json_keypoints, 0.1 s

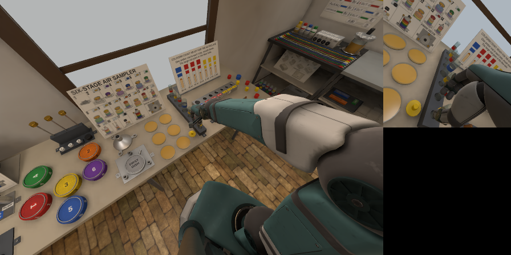R 362 366 148, 0 0 -100, 66 75 0, 30, tips 15 24 124, 24 69 125, 6 69 125. Base. Head 28 57. Camera 2 205 687, 49 26 -84, 46 -89 0
{"arm": {"points": [361.7, 366.4, 268.5, 345.4, 347.3, 148.5, 378.2, 384.8, 148.5], "thumb": [15.0, 24.2, 124.3], "index": [24.1, 68.9, 125.3], "middle": [6.4, 69.2, 125.5]}, "base": [0.0, 0.0, 0.000], "head": [0.483, 0.990]}

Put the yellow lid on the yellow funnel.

{"arm": {"points": [357.4, 381.2, 218.4, 341.6, 361.7, 98.4, 373.3, 400.0, 98.3], "thumb": [15.1, 24.2, 124.3]}, "base": [0.1, 0.0, 0.000]}
